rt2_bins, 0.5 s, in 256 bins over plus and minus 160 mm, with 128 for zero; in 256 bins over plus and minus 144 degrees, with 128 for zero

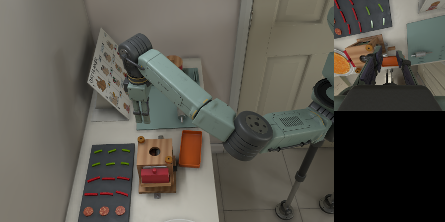R 769 -138 952, 0 -1 -100, -35 -94 0, 36. Camera 781 599 1728, -8 -68 -73, -98 17 -5

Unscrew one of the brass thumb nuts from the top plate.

0 144 168 114 128 128 127 178
